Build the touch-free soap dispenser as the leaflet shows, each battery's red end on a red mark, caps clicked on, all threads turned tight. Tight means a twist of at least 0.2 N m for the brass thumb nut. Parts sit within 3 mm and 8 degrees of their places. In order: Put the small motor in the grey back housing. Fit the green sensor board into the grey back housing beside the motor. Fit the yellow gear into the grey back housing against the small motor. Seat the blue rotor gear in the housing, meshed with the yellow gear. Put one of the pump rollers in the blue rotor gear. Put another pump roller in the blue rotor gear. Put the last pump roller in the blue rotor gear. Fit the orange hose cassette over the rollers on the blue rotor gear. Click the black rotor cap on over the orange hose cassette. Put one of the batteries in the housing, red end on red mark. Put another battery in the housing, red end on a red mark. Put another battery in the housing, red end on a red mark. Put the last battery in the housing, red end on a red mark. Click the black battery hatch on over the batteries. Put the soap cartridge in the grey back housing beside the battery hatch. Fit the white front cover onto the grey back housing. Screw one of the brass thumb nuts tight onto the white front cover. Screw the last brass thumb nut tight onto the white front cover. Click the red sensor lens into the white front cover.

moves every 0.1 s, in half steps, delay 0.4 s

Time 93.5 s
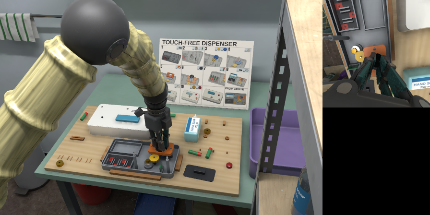C536 R482689463500600500563500578013e465544380

R499500498500500500510
R499500498500500500509
hold
hold
hold
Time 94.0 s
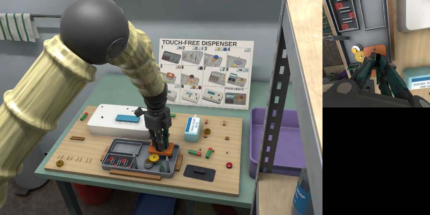C536 R482689463501600500563499578014e465544380

hold
R498480499
R498462501
R493448504500502500500
